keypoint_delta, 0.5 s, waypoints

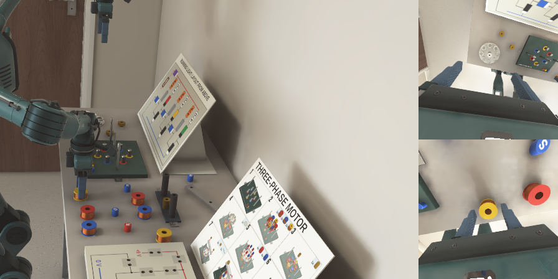R -261 867 1492, 0 100 0, 26 0 -97, 56. L -312 564 2076, 0 100 0, 27 0 -96, 110. Base. Camera 896, 5 41 91, 99 -13 0

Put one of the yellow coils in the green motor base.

R500502500510500461490500539 L500500500 B500500500
